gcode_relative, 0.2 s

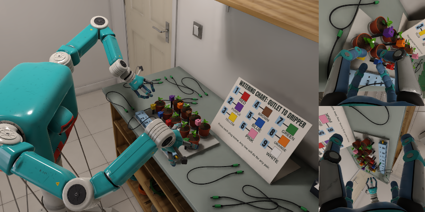R 604 -139 249, 25 60 -76, -96 24 -12, 126, tips 0 -73 123, 72 0 123, 0 72 123, -72 0 123. L 455 342 146, 70 8 -71, 66 32 68, 30, tips 0 22 123, 22 0 123, 0 -22 123, -22 0 123. Base. Camera 603 -938 1003, -6 81 -59, 100 8 0

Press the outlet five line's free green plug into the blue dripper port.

T2 G91 G1 X-1.4 Y19.0 Z-16.1 A11.2 B2.3 C-13.4 S29.5
